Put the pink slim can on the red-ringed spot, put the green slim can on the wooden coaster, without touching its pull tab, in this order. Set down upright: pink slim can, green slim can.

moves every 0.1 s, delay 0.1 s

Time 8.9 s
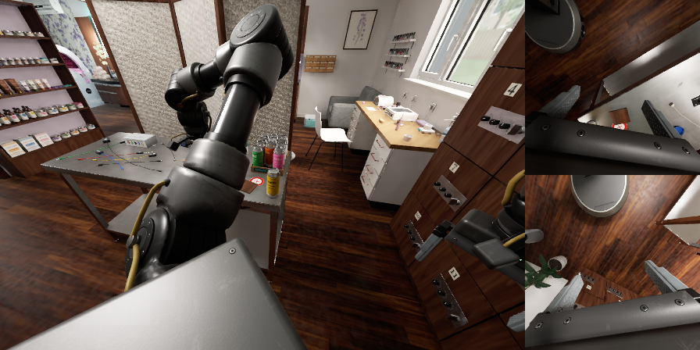C536 R585583282500600500449500586110e597501221 L450593382500600500449500586110e501499355

hold
L504500503500502500500
L509501509500505501500
L517501517499510502500
L523502524498514503500
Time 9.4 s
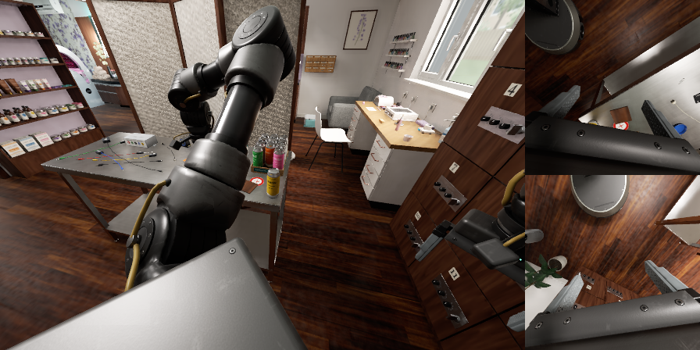C536 R585583282500600500449500586110e597501221 L453593386499600500455500589110e504500355

L527501528498517504500
L527501528499519504496
L526501527499520504500
L525501525500521504496
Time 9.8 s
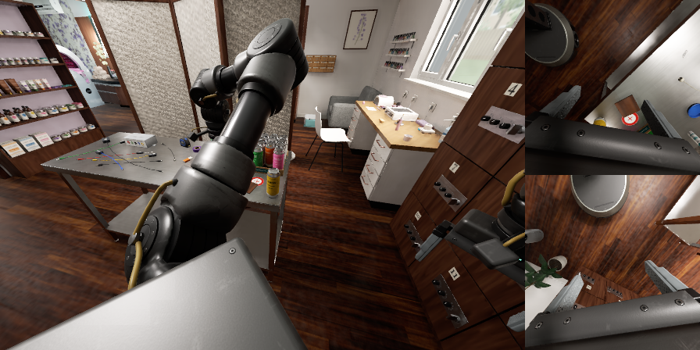C536 R585583282500600500449500586110e597501221 L464594397492600498481500598104e510505354

L524501525500520503500
L523501524500521504500
L522501524500520504500
L521501523501520504496
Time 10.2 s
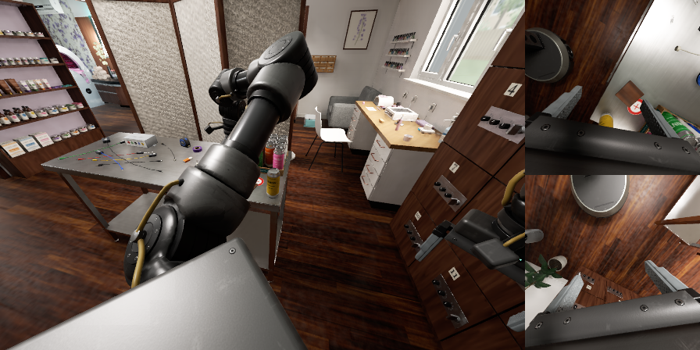C536 R585583282500600500449500586110e597501221 L473594406487599500506500600104e516509354

L521500523501520504500
L520500523501520504500
L520500522501520504500
L520501522502521504496
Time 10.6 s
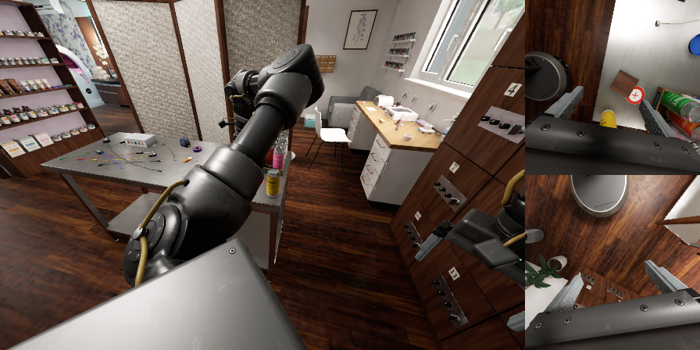C536 R585583282500600500449500586110e597501221 L481594415483598505532501595100e519513355

L521500523503521504500
L521500523503520503500
L521500522502520503500
L520501522502520503495
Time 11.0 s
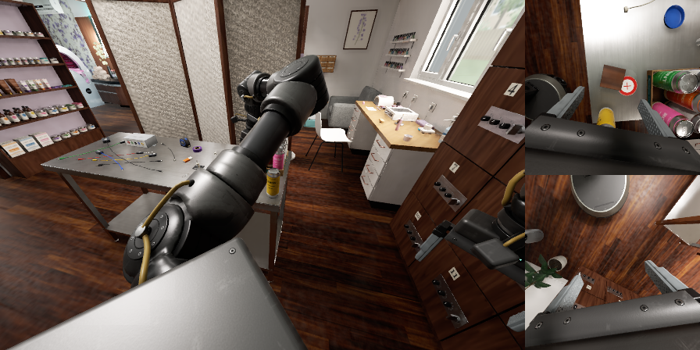C536 R585583282500600500449500586110e597501221 L489595423480597513557500582096e523518355

L520501523503520503500
L521501523504520503500
L522501523504521503500
L523501523504521503496
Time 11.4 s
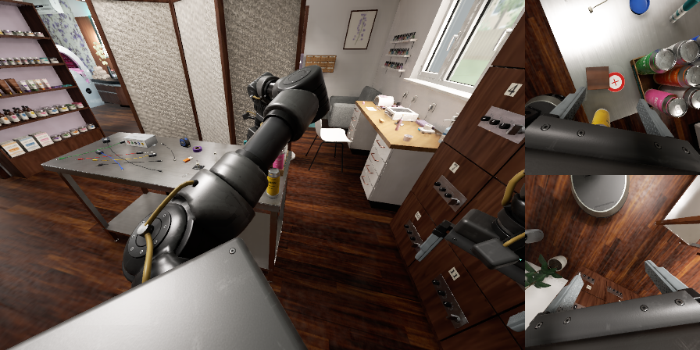C536 R585583282500600500449500586110e597501221 L497595432481596523577500564091e525522355

L522501524504520502500
L523501525504520502500
L524502526504520501500
L525503526504520501496
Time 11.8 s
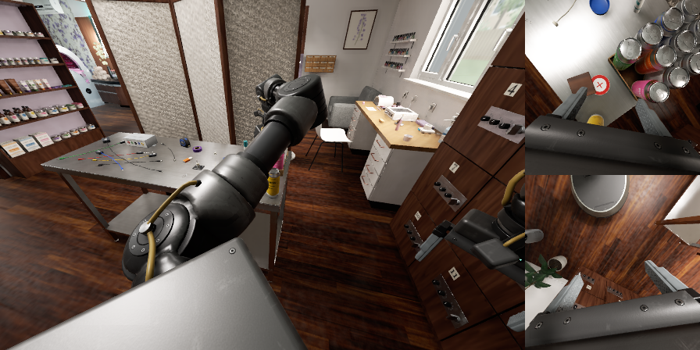C536 R585583282500600500449500586110e597501221 L506596442486594532592500540087e524526358

L526502526504520501500
L528503528505520501500
L530504529505520500500
L530506530504519500500
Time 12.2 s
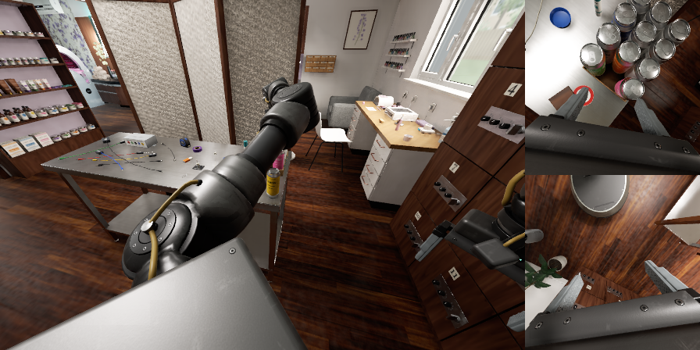C536 R585583282500600500449500586110e597501221 L519597454495591540599500511083e520531362

L526505527504516500500
L521505522503512500500
L514503514502508499500
hold
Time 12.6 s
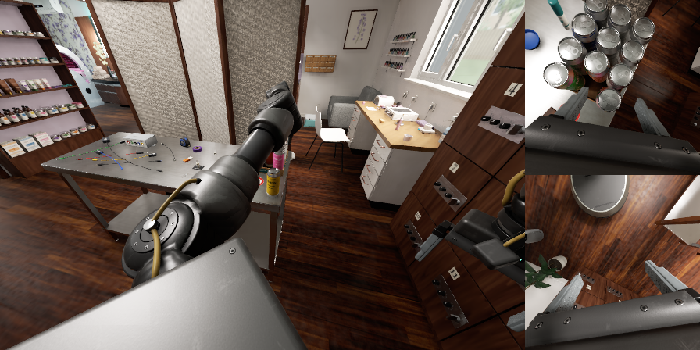C536 R585583282500600500449500586110e597501221 L526599461501590543600500497083e511536369

hold
hold
hold
hold
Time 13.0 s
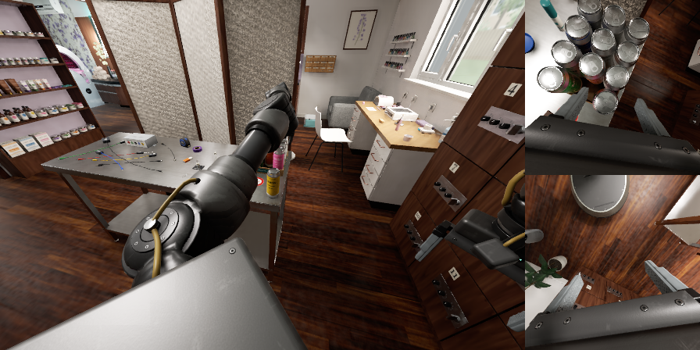C536 R585583282500600500449500586110e597501221 L526599461502590543600500496083e510537370

L496503498
L494507496
L494515496
L498521498
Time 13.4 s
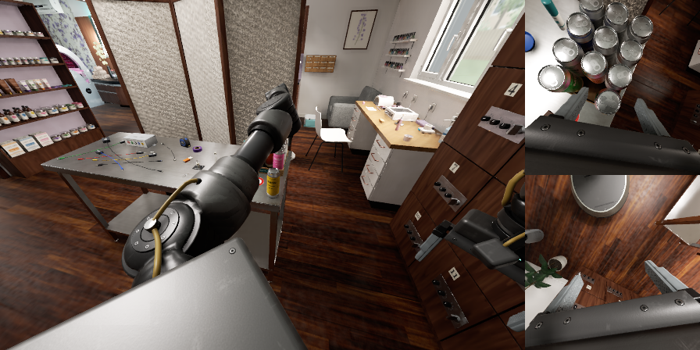C536 R585583282500600500449500586110e597501221 L525602460502590543600500496083e513537368

L499526500
L500527501
L499527500
L500524499
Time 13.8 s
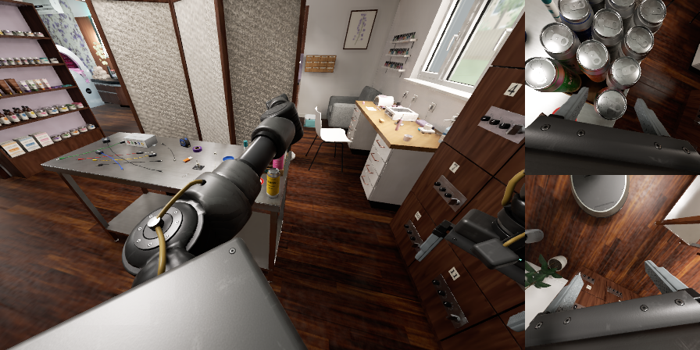C536 R585583282500600500449500586110e597501221 L525612460502590543600500496083e515543368

L500518499
L500511500501500500464
L500506500
hold
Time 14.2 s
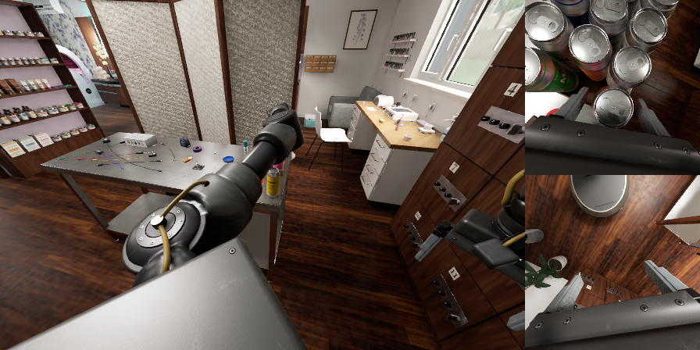C536 R585583282500600500449500586110e597501221 L524618460502590544600500496072e517547368

hold
hold
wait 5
L501499499
hold
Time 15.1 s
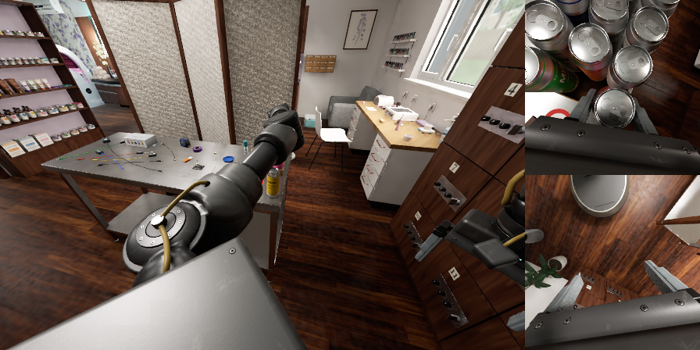C536 R585583282500600500449500586110e597501221 L524618460502590544600500496058e517547368

hold
L500491500
L500482500
L500471500
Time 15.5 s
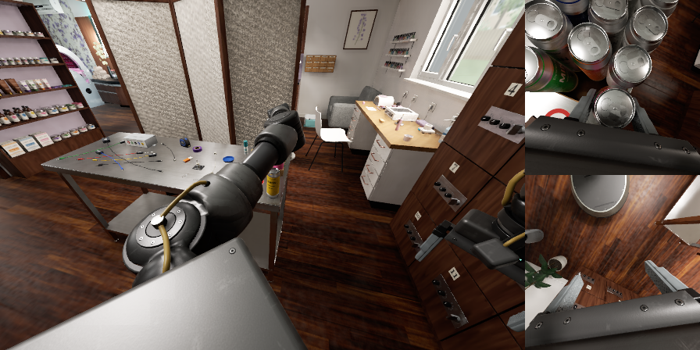C536 R585583282500600500449500586110e597501221 L525617460502590544600500496058e516545368

L499466498
L493464493
L485466487
L473472479
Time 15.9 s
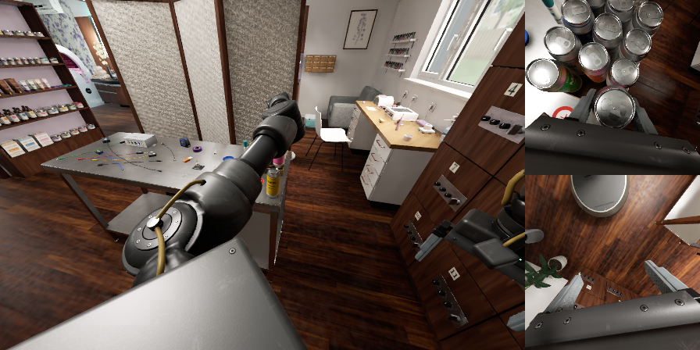C536 R585583282500600500449500586110e597501221 L523605459502590544600500496058e518537365

L464479473
L457492470
L456505470
L460520473
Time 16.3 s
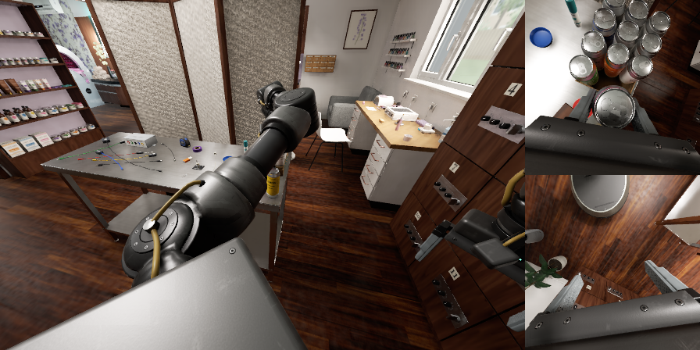C536 R585583282500600500449500586110e597501221 L509598449502590544600499496058e525532360

L466527479
L476527485
L485520491
L493510495
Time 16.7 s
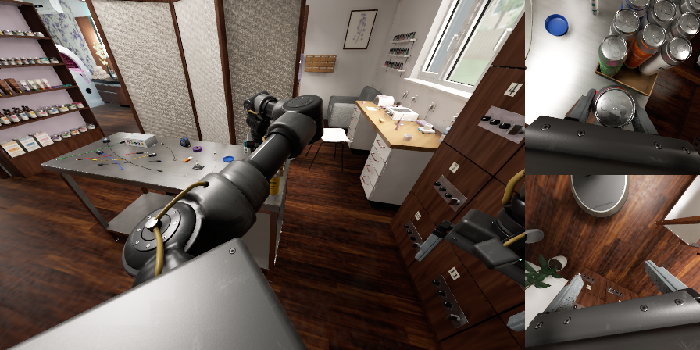C536 R585583282500600500449500586110e597501221 L497608442502590544600500496058e527537359

hold
hold
hold
hold
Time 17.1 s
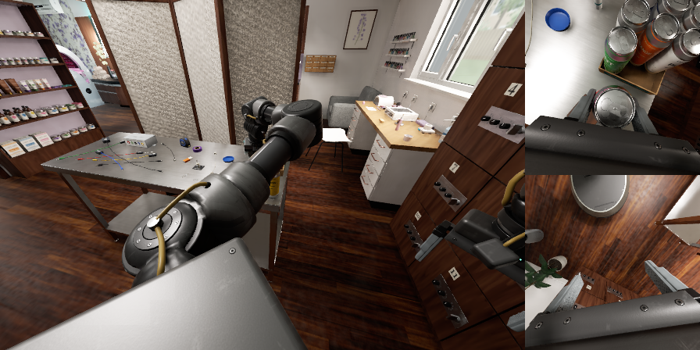C536 R585583282500600500449500586110e597501221 L496610441502590544600500496058e527538360

L500508499
L500516499
L500519499
L500515500
L500511499
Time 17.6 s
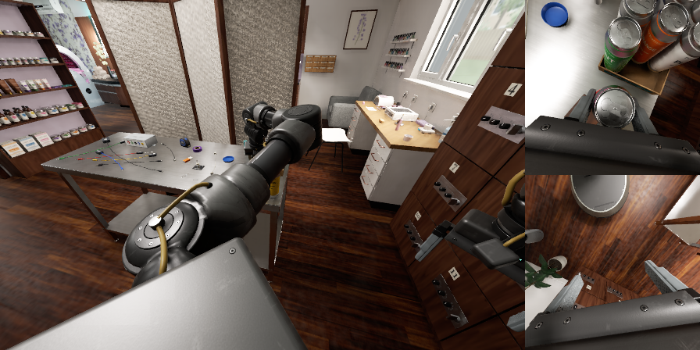C536 R585583282500600500449500586110e597501221 L496616441502590544600500496058e527542360

L500508498
hold
L500500499
hold
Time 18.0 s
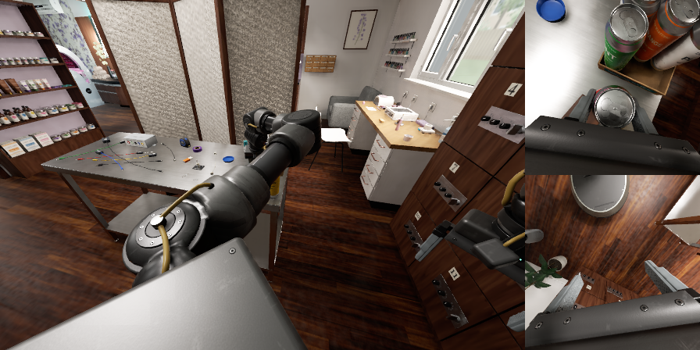C536 R585583282500600500449500586110e597501221 L496619441502590544600500496058e528544361

hold
L500500500499500500520
L500499500
hold
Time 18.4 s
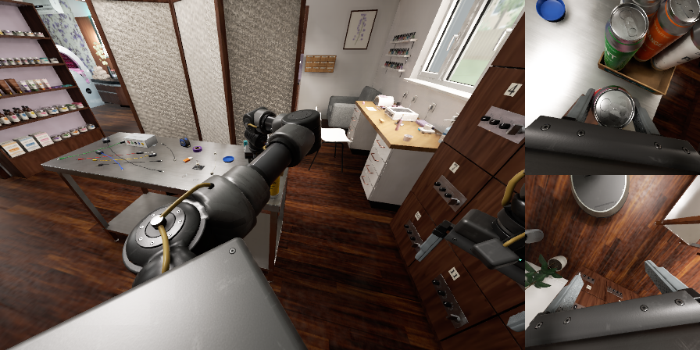C536 R585583282500600500449500586110e597501221 L496619441502590543600500496076e527544361

hold
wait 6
L499500499
hold
hold
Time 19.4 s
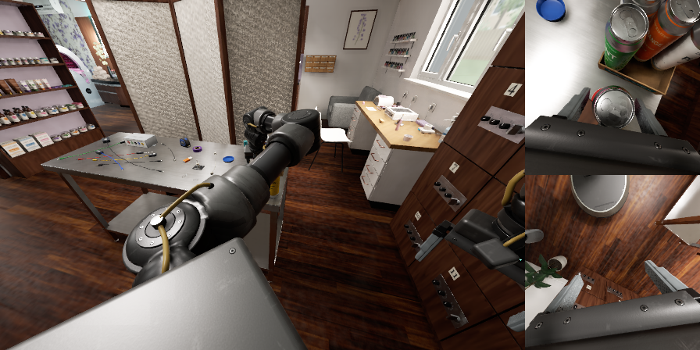C536 R585583282500600500449500586110e597501221 L496619441502590543600500496077e527544361

hold
L500491500
L500481500
L500467500
L500457500500500500503
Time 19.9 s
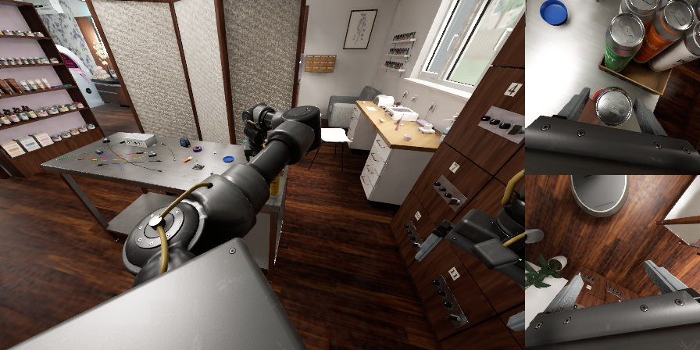C536 R585583282500600500449500586110e597501221 L496613441502590543600500496077e527540360

L500453506500502500500
L501456513500505500505
L500467527500508500500
L500478538500510500500
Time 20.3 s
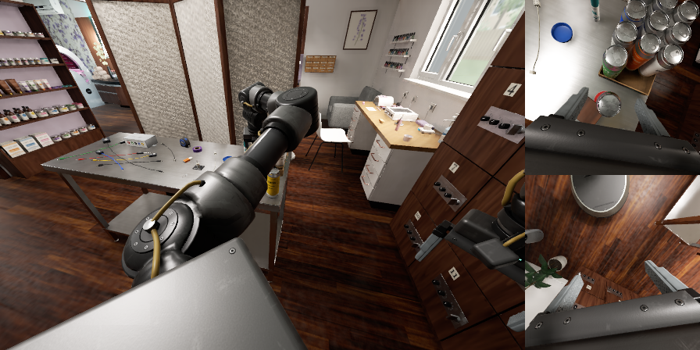C536 R585583282500600500449500586110e597501222 L496596447504590544600500490083e520529362

L500493546500511500500
L500503547500511500500
L500510538501508499500
L500510526501505499500
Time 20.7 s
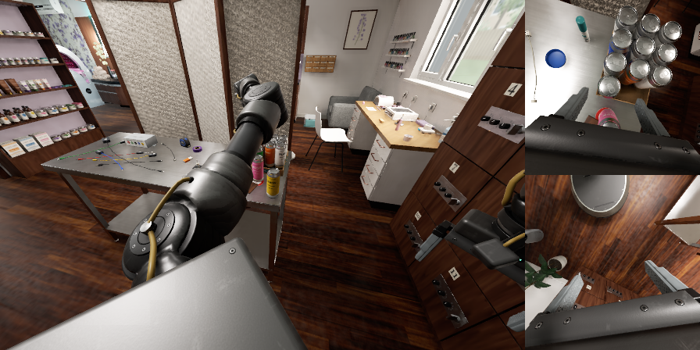C536 R585583282500600500449500586110e597501221 L496595463509590542597500477082e498532373

L501506513
hold
hold
hold
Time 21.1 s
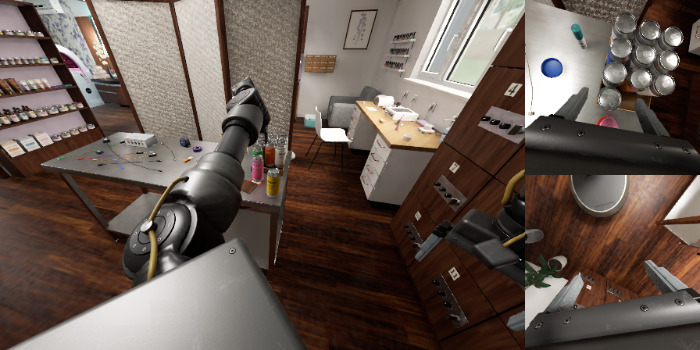C536 R585583282500600500449500586110e597501221 L497597466511590542597500475082e492535376

hold
L500511500
L501521501
L501527500
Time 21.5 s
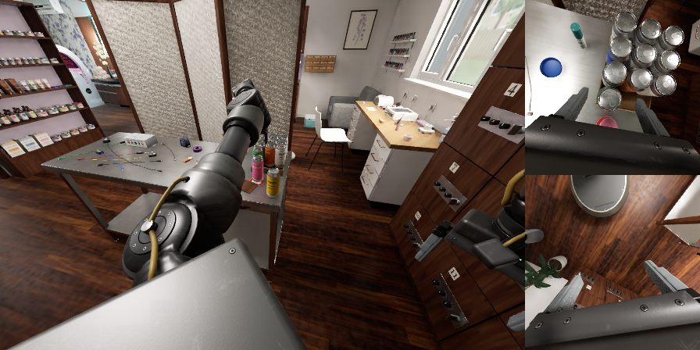C536 R585583282500600500449500586110e597501221 L497601466511590542597500476082e493537376

L501526500
L500525500
L500523500
L499518500
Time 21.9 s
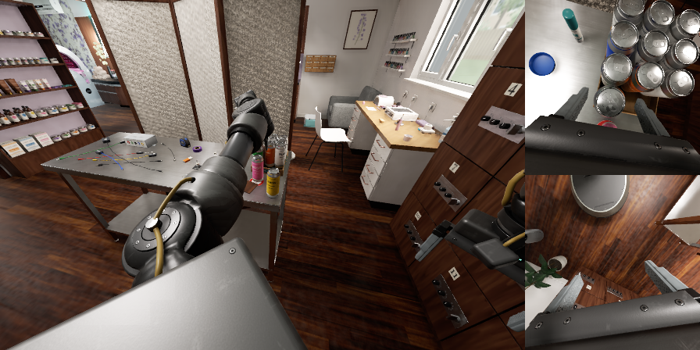C536 R585583282500600500449500586110e597501221 L497611467511590542597500475082e495543376

L500511499500500500464
L500505500
L500502499
hold
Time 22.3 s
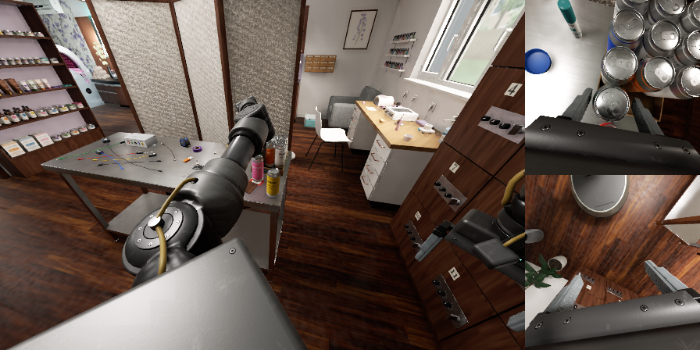C536 R585583282500600500449500586110e597501221 L497614467511590542597500476058e495545377

hold
hold
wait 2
L500491500
L500482500
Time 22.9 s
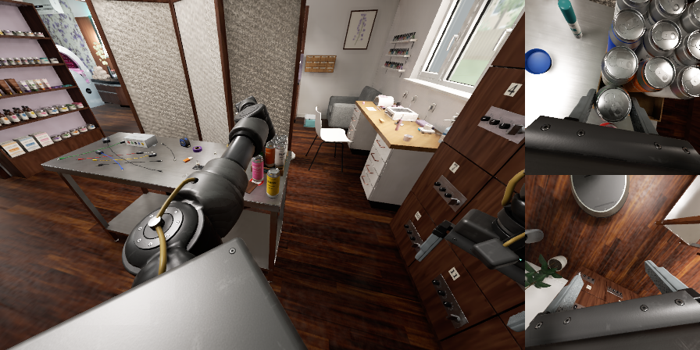C536 R585583282500600500449500586110e597501221 L497613466511590542597500475057e496544376

L500469500
L497462497
L487461490
L475465482
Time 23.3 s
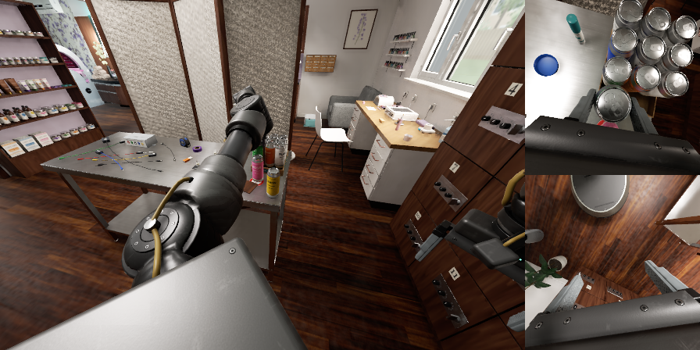C536 R585583282500600500449500586110e597501221 L495601465511590542597500475057e494537375

L466470473
L462473466e516468485
L464480458e517464482
L470489452500500500500e517465480
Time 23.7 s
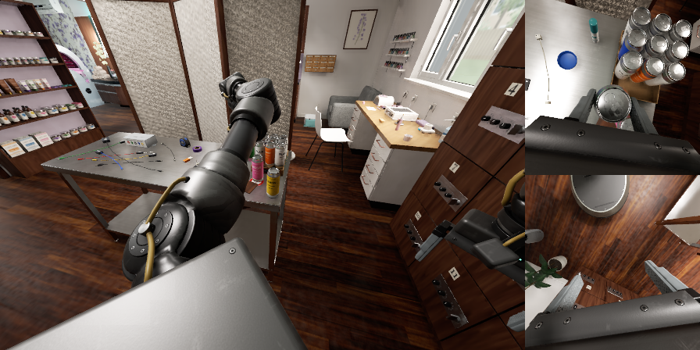C536 R585583282500600499449501586110e597501221 L481591454511590543597500476057e500524370

L483503447e523475480
L495515447e530489482
L509524452
L516529460
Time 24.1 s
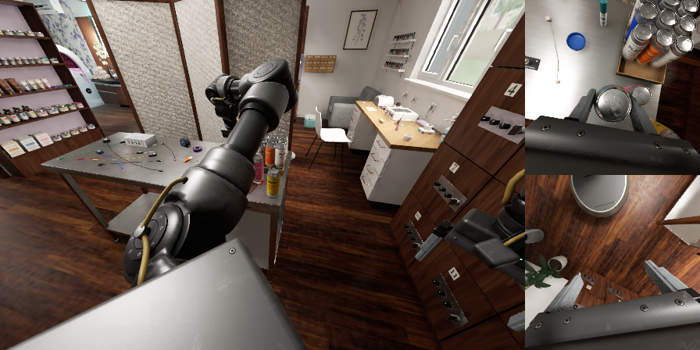C536 R585583282500600500449500586110e597501221 L478595435511589543597500476057e511519363

L517528473
L514523483
L508512492
hold
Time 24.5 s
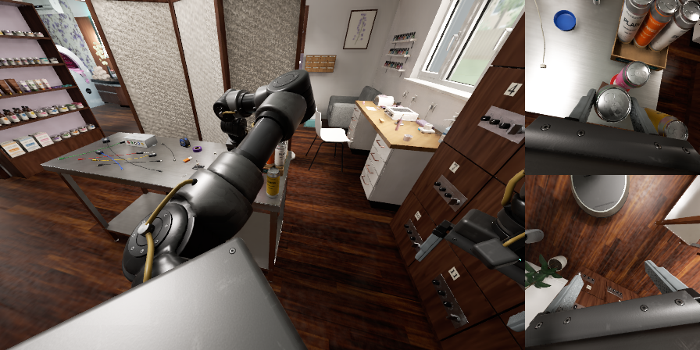C536 R585583282500600500449500586110e597501221 L483605427511590543597500475057e519524360

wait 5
L500498500
hold
hold
hold
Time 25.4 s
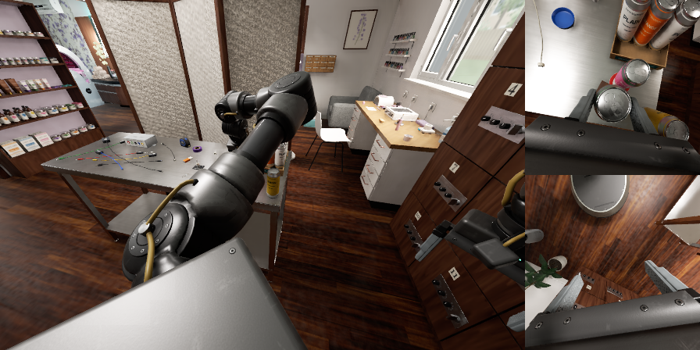C536 R585583282500600500449500586110e597501221 L483605427511590542597500475057e519524360

L500507499
L500515499
L500519499
L500516499
L500511499
